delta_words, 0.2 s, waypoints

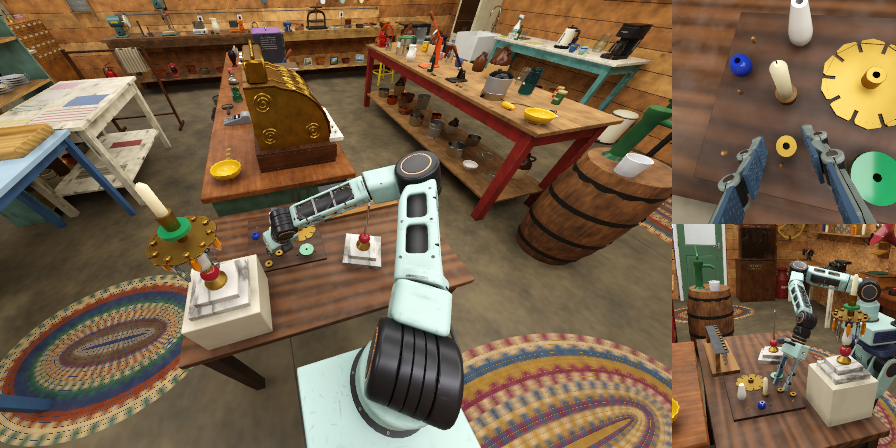R -220 689 505, -29 89 35, 78 1 62, 46. Base. Camera 1522, 0 74 67, 100 0 0

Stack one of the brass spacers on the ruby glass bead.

R down 14 ccw 1 B500500500
